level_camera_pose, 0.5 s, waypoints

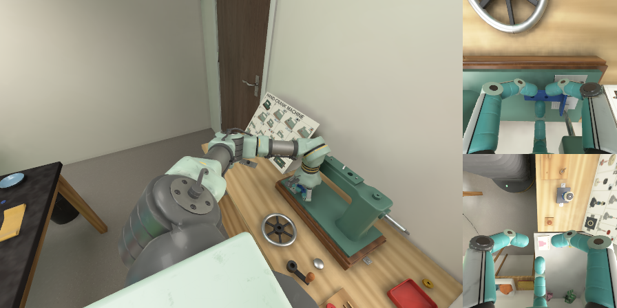R 402 310 -280, 0 100 0, 100 0 -9, 40, tips 0 -28 133, 24 14 133, -24 14 133. L 294 615 465, 11 99 2, -82 8 57, 21, tips 0 18 132, 13 -5 131, -19 -11 133. Base. Head 65 41. Camera 708, 0 65 76, 100 0 0
R600578180500600500600500491040t500500500i500500500m500500500 L573654366511599502418508557021t500500500i500500500m500500500 B500500500 E500500

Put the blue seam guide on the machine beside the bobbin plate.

Rm500500499 L575657367516599502418512556006t500497499i497496500m510507493
